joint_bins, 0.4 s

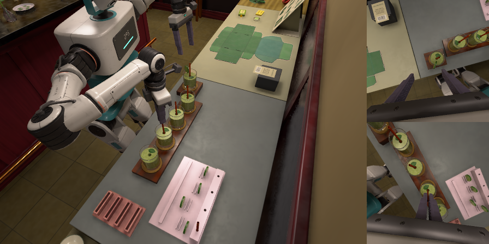R joints 110 64 -94 125 -75 96 22, 354 -256 175, 0 0 -100, 64 -76 0, 6. L joints 119 56 -92 130 108 -90 55, 353 187 223, 16 -6 -98, -35 -94 0, 92. Torso joints 323. Camera 563 -727 760, -16 62 -77, 97 22 -3

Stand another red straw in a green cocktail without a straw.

118 130 123 132 116 119 129 14 128 128 128 128 128 128 128 182 128
